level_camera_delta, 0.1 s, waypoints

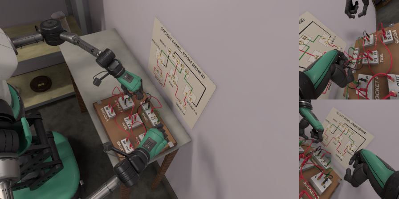R 102 731 345, 35 81 47, 48 -58 65, 5, tips 17 32 106, 18 62 108, 6 44 75, -10 40 66, -21 39 59. L 10 784 555, 20 98 0, -87 18 46, 7, tips 18 -32 106, 18 -63 108, 6 -44 74, -10 -41 66, -21 -39 59. Base. Camera 900, 8 82 57, 99 -10 0

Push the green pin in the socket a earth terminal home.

R500501500500500501501t500500500i500500500m500500499r500499500l499500500 L505505505494522499501t499501500i501500500m500500500r500501500l500500500 B500500501
